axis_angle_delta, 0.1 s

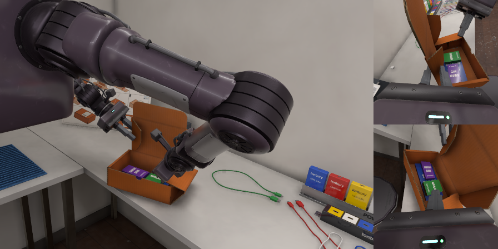R 400 -131 916, 37 70 -61, 87 -3 49, 0. L 449 54 951, 36 -75 -56, -92 -19 -34, 20. Base. Camera -207 -679 1387, 74 57 -37, 63 -77 8

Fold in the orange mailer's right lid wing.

right position: 0.0 0.0 0.0
left position: -0.1 0.0 0.1; rotation: -0.06 0.95 0.29 0.2; gripper: 1.0
